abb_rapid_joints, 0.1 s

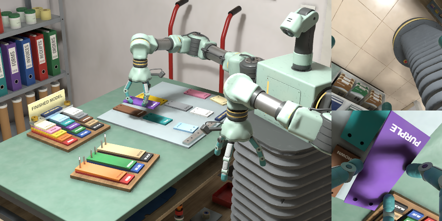R joints 82 94 -71 100 -126 119 117, 336 -579 957, 6 3 -100, 87 48 7, 62, tips 0 -44 146, 30 21 146, -30 21 146. L joints 109 37 -85 111 -113 123 -55, 427 149 1050, 0 0 -100, 0 -100 0, 142, tips 0 82 147, 71 -41 147, -71 -41 147. Torso joints 309. Base. Camera 1285 1147 1840, -48 -77 -43, -85 53 -1
T_ROB_R: MoveAbsJ [82.0,94.2,-71.3,99.8,-126.3,118.8,116.9], vmax, fine, tool0;
T_ROB_R: g_MoveTo 62.4;
T_ROB_R: Set_thumb [0.0,-44.2,146.5];
T_ROB_R: Set_index [30.1,21.3,145.8];
T_ROB_R: Set_middle [-29.8,21.1,145.9];
T_ROB_L: MoveAbsJ [108.5,36.6,-85.4,111.4,-112.8,122.6,-55.5], vmax, fine, tool0;
T_ROB_L: g_MoveTo 142.1;
T_ROB_L: Set_thumb [0.0,82.0,146.6];
T_ROB_L: Set_index [71.1,-41.0,146.5];
T_ROB_L: Set_middle [-71.1,-41.0,146.5];
Set_torso [309.4];
Set_base [0.0,0.0,0.0];

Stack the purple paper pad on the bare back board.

T_ROB_R: MoveAbsJ [82.0,83.6,-69.6,99.2,-129.6,121.0,123.8], vmax, fine, tool0;
T_ROB_R: g_MoveTo 47.3;
T_ROB_R: Set_thumb [0.0,-37.9,145.6];
T_ROB_R: Set_index [30.4,17.9,145.6];
T_ROB_R: Set_middle [-29.9,18.0,145.7];
T_ROB_L: MoveAbsJ [108.5,36.6,-85.3,111.4,-112.7,122.6,-55.4], vmax, fine, tool0;
